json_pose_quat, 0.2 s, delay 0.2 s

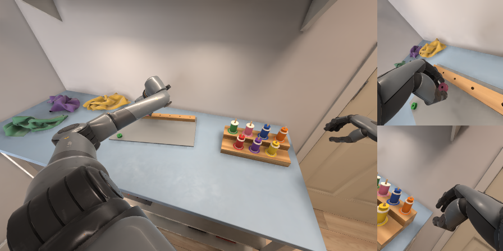R 758 -81 180, 23 44 -87, 71 53 46, 23, tips 17 27 123, 25 66 125, 6 66 125, -14 67 121. L 476 672 78, 0 4 -100, 13 -99 -4, 19, tips 17 -28 124, 25 -65 125, 6 -61 125, -13 -41 62. Base. Head 41 40. Camera 114 56 549, 58 50 -64, 66 -75 0
{"right": {"position": [0.758, -0.081, 0.180], "rotation": [0.011, 0.413, 0.873, 0.259], "gripper": 0.023, "thumb": [0.017, 0.027, 0.123], "index": [0.025, 0.066, 0.125], "middle": [0.006, 0.066, 0.125], "ring": [-0.014, 0.067, 0.121]}, "left": {"position": [0.476, 0.672, 0.078], "rotation": [0.019, -0.998, -0.065, -0.002], "gripper": 0.019, "thumb": [0.017, -0.028, 0.124], "index": [0.025, -0.065, 0.125], "middle": [0.006, -0.061, 0.125], "ring": [-0.013, -0.041, 0.062]}, "base": [0.000, 0.000, 0.000], "head": [0.715, 0.697]}

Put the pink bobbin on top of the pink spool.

{"right": {"position": [0.758, -0.081, 0.179], "ring": [-0.015, 0.067, 0.121]}, "left": {"position": [0.524, 0.604, 0.101], "rotation": [0.017, -0.996, 0.089, -0.006], "gripper": 0.004, "thumb": [0.017, -0.033, 0.123], "index": [0.025, -0.062, 0.124], "middle": [0.006, -0.060, 0.124]}, "head": [0.714, 0.697]}
